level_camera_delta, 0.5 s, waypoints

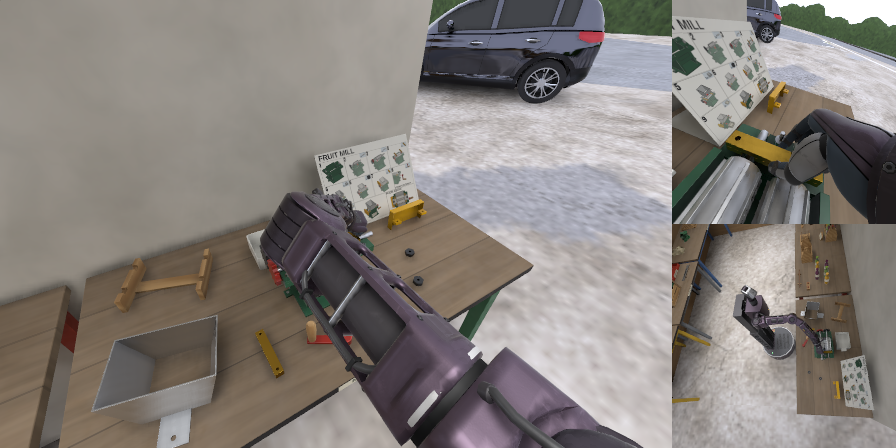R 32 513 618, -22 89 40, 89 1 46, 8, tips 13 24 104, 14 52 105, 5 38 53, -9 36 47, -18 35 43. Base. Head -29 38. Camera 692, 0 62 78, 100 0 0

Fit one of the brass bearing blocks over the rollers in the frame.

R500511500500500500492t504528488i505474487m500500500r500500500l500500500
